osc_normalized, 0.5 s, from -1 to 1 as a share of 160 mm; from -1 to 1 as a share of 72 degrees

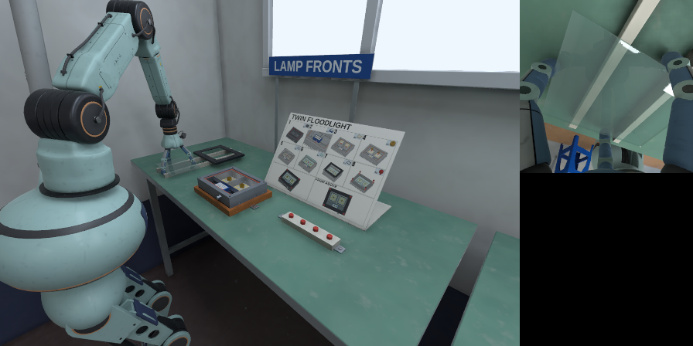R 304 351 19, 0 1 -100, 7 -100 -1, 139, tips 0 -70 149, 71 37 147, -73 39 145. Base. Camera -19 -722 450, 55 73 -41, 80 -61 -1

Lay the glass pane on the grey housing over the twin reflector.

[0.038, -0.128, 0.177, 0.000, 0.000, 0.007, -0.75, 0.000, 0.000, 0.000, -0.001, 0.006, 0.000, 0.000, 0.000, 0.000, 0.000, 0.000, 0.000]
